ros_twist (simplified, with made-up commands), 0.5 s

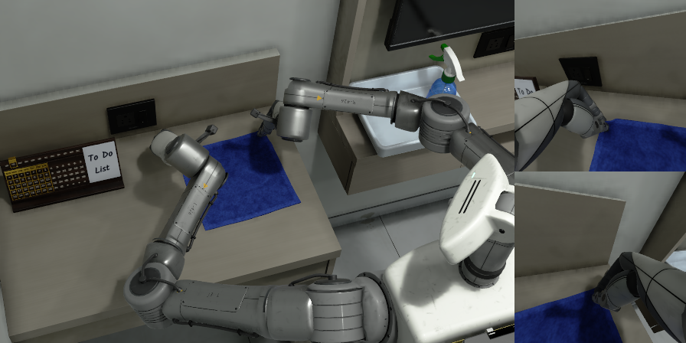R 764 129 41, 22 34 -91, 81 -59 -3, 0, tips 17 43 134, 19 57 136, 7 47 72, -11 45 64. L 748 349 41, 22 -34 -91, -83 -56 1, 0, tips 17 -42 135, 18 -56 136, 7 -49 68, -11 -46 60. Camera -442 616 1613, 55 -22 -80, -31 -95 5

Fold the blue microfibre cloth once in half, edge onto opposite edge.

right_twist: {linear: {x: 0.035, y: -0.020, z: -0.007}, angular: {x: -0.01, y: 0.01, z: -0.05}}
right_gripper: {position: 0.015}
right_thumb: {thumb_x: -0.004, thumb_y: -0.026, thumb_z: 0.001}
right_index: {index_x: -0.003, index_y: 0.027, index_z: 0.000}
right_middle: {middle_x: 0.000, middle_y: -0.001, middle_z: 0.011}
right_ring: {ring_x: 0.000, ring_y: -0.002, ring_z: 0.010}
left_twist: {linear: {x: 0.000, y: 0.000, z: 0.000}, angular: {x: 0.00, y: 0.00, z: 0.00}}
left_gripper: {position: 0.000}
left_thumb: {thumb_x: 0.000, thumb_y: 0.000, thumb_z: 0.000}
left_index: {index_x: 0.000, index_y: 0.000, index_z: 0.000}
left_middle: {middle_x: 0.000, middle_y: 0.000, middle_z: 0.000}
left_ring: {ring_x: 0.000, ring_y: 0.000, ring_z: 0.000}
